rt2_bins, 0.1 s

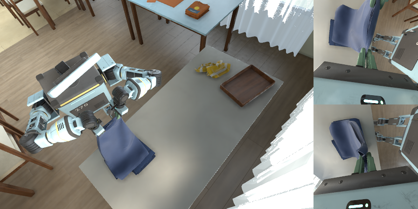R 401 -8 374, -15 2 -99, -97 -19 14, 10. L 378 122 381, -7 -36 -93, -97 -18 15, 6. Base. Camera 1052 105 1404, -49 21 -84, 55 83 -11

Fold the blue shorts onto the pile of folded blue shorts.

0 130 128 131 129 128 127 240 131 128 131 128 128 128 245 128 128 128
